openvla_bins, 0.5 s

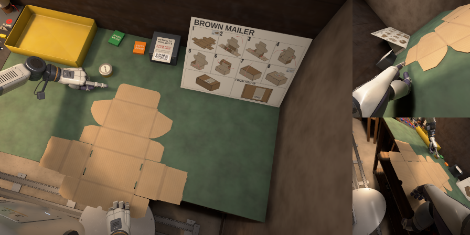R -197 367 887, 2 40 92, -33 -86 39, 68, tips 15 13 124, 21 96 125, 4 96 125, -12 97 122, -28 97 106. L -376 -120 1094, 24 31 92, -97 14 20, 0, tips 27 -84 88, 27 -143 97, 5 -40 64, -10 -38 59, -21 -38 54. Base. Camera 1871, 1 -33 -94

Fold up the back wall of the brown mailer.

127 129 130 128 128 128 180 128 128 128 128 128 128 128 128 128 128 128 128 128 128 128 130 127 131 128 131 128 0 128 128 128 128 126 127 128 128 128 128 128 128 128 128 128 128 128 128
